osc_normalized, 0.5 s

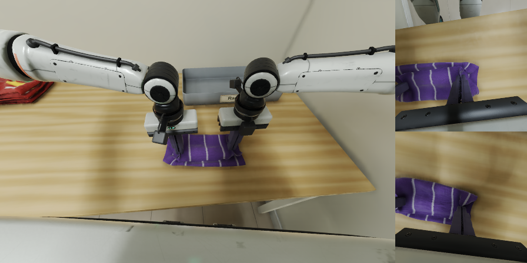R 398 -104 26, 0 2 -100, 15 -99 -2, 2. L 372 79 27, 0 -2 -100, -14 99 -2, 3. Base. Head 3 53. Camera 144 4 435, 60 3 -80, 5 -100 0

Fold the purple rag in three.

[-0.001, -0.003, -0.034, -0.015, -0.001, 0.000, 1.00, -0.004, 0.005, -0.037, 0.015, 0.000, -0.001, 1.00, 0.000, 0.000, 0.000, 0.000, 0.000]
